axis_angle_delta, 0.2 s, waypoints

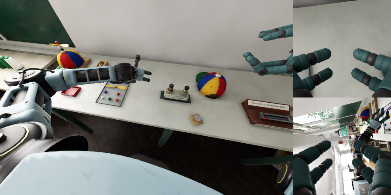R 458 -185 410, 21 98 0, -20 4 -98, 36, tips 19 -26 131, 19 26 131, -19 26 131, -19 -26 131. L 563 187 134, 76 -8 -65, -10 -100 0, 30, tips 19 23 109, 19 -23 109, -19 -23 109, -19 23 109. Base. Head 17 54. Camera 123 21 544, 56 17 -81, 30 -96 0

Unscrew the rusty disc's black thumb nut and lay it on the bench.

right position: 1.9 14.2 -5.0; rotation: -0.11 0.98 0.14 66.5; gripper: 3.6; thumb: 0.0 0.0 0.0; index: 0.0 0.0 0.0; middle: 0.0 0.0 0.0; ring: 0.0 0.0 0.0
left position: -0.1 0.0 -0.1; rotation: -0.74 -0.19 -0.65 0.1; gripper: 3.0; thumb: 0.0 0.0 0.0; index: 0.0 0.0 0.0; middle: 0.0 0.0 0.0; ring: 0.0 0.0 0.0
base: 0.0 0.1 0.0
head: -0.1 -0.2
